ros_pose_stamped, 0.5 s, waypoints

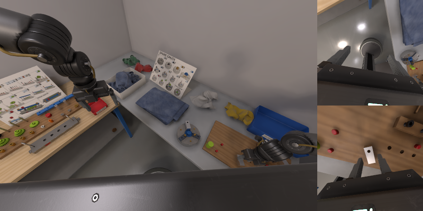R 215 -515 71, 0 0 -100, -17 -98 0, 43. L 431 238 369, 0 0 -100, 22 -97 0, 110. Base. Camera 124 -4 761, 60 -3 -80, -6 -100 0
right_pose: {position: {x: 0.2154, y: -0.5153, z: 0.0708}, orientation: {x: -0.996, y: 0.087, z: 0.000, w: 0.000}}
right_gripper: {position: 0.0427}
left_pose: {position: {x: 0.4307, y: 0.2380, z: 0.3692}, orientation: {x: 0.994, y: 0.112, z: -0.001, w: 0.002}}
left_gripper: {position: 0.1100}
base: {forward: 0.0000, left: 0.0000, turn_left: 0.000}

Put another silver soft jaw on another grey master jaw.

right_pose: {position: {x: 0.2154, y: -0.5153, z: 0.0388}, orientation: {x: -0.997, y: 0.080, z: 0.000, w: 0.001}}
left_pose: {position: {x: 0.4306, y: 0.2387, z: 0.3693}, orientation: {x: 0.994, y: 0.112, z: -0.001, w: 0.001}}
